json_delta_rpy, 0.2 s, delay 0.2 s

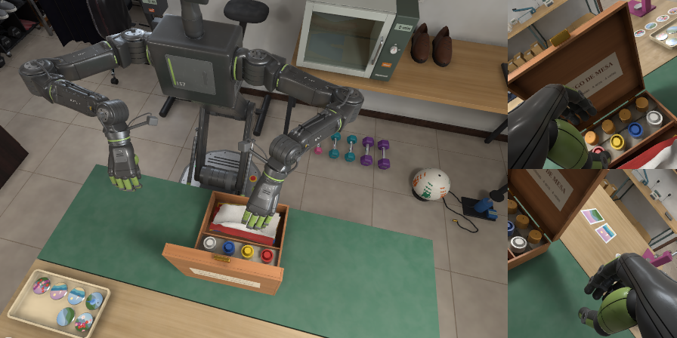R 481 -53 1047, 0 0 -100, 93 37 0, 19, tips 15 30 124, 21 63 125, 4 63 125, -12 64 121, -27 66 110. L 500 312 1059, -2 -20 -98, -100 9 1, 54, tips 15 -12 124, 21 -81 125, 4 -81 125, -13 -82 121, -28 -84 109. Base. Camera 861 398 1864, -53 -12 -84, -24 97 1

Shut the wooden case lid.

{"left": {"position": {"x": 26.3, "y": -6.7, "z": 30.3}, "rotation": {"roll": -2.6, "pitch": -2.2, "yaw": 1.6}}}
